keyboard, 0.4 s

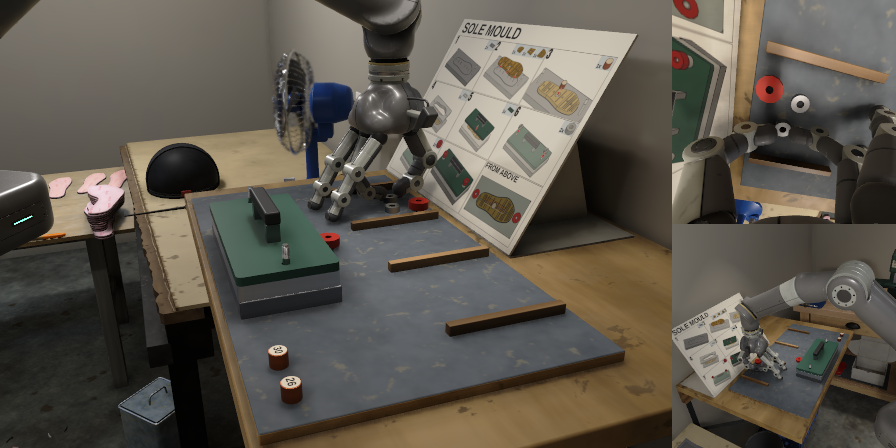R 73 310 905, 0 100 0, -88 0 -47, 13, tips 0 -20 158, 30 113 166, 0 16 160, -30 112 167. Base. Camera 332, -1 36 93, 100 3 0

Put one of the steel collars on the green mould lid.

> a16 r61 s10 q2 x13 thumb 0 2 -2 index 0 -6 3 middle 0 -4 -2 ring 0 -7 4
